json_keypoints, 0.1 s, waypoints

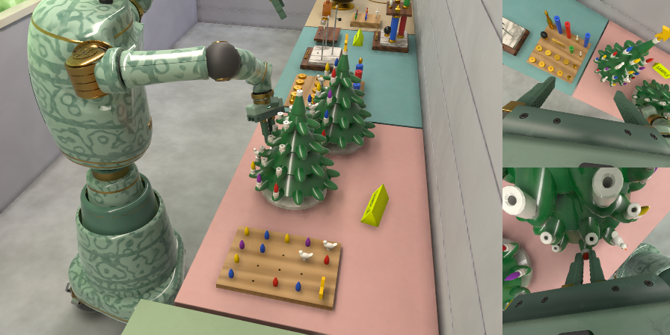R 534 -75 113, 16 -26 -95, -85 -53 0, 12. L 599 278 404, 50 -4 -87, -6 -100 1, 110. Base. Camera 399 -1304 901, 5 81 -59, 100 -6 -1
{"right": {"points": [513.8, -43.7, 227.2, 547.1, -66.1, 113.0, 519.9, -83.2, 112.9]}, "left": {"points": [539.3, 283.0, 507.7, 595.0, 213.6, 404.3, 603.0, 343.3, 403.2]}, "base": [0.0, 0.0, 0.000]}

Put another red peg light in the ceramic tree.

{"right": {"points": [516.8, -44.5, 221.4, 547.3, -68.8, 107.2, 525.7, -82.4, 107.2]}, "left": {"points": [540.2, 283.4, 507.1, 595.5, 213.8, 403.6, 604.1, 343.5, 402.6]}, "base": [0.1, -0.4, 0.000]}
